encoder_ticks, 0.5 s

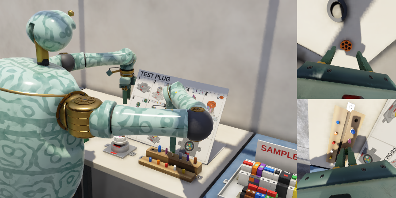R joints 101 55 -95 115 -124 103 -106, 453 -246 76, 0 0 -100, 72 70 0, 10. L joints 94 26 -82 57 119 -112 14, 638 236 76, 0 1 -100, 80 61 1, 65. Torso joints 278. Base. Camera -456 -1060 748, 64 67 -37, 73 -69 2
3194,2674,966,3358,640,3225,836,10,3116,2344,1118,2692,3397,769,2209,65,278,0,0,2048

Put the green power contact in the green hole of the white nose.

3283,2619,1009,3384,690,3328,868,7,3116,2344,1118,2692,3397,769,2209,65,278,0,0,2048
